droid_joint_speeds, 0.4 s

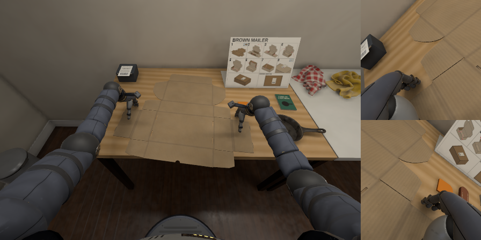R joints 31 24 -20 71 22 -70 19, 622 -309 811, -17 2 -99, 97 -14 -17, 96, tips 15 -12 123, 21 106 124, 4 106 125, -13 107 122, -28 104 102. L joints 50 11 -14 36 22 -59 -11, 705 270 810, -18 3 -98, -97 14 18, 96, tips 15 12 123, 21 -106 124, 4 -106 125, -13 -107 122, -28 -104 102. Torso joints 760. Base. Head 0 52. Camera 126 0 1464, 62 0 -79, 0 -100 0

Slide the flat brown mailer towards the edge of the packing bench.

[0.00, -0.03, -0.01, -0.10, -0.01, 0.08, -0.02, 0.00, 0.000, 0.000, 0.000, 0.000, 0.000, 0.000, 0.000, 0.000, 0.000, 0.000, 0.000, 0.000, 0.000, 0.000, 0.000, 0.06, -0.03, 0.00, -0.22, 0.01, 0.14, -0.06, 0.00, 0.000, 0.000, 0.000, 0.000, 0.000, 0.000, 0.000, 0.000, 0.000, 0.000, 0.000, 0.000, 0.000, 0.000, 0.000, -0.001, 0.000, 0.000, 0.000, 0.00, 0.00]
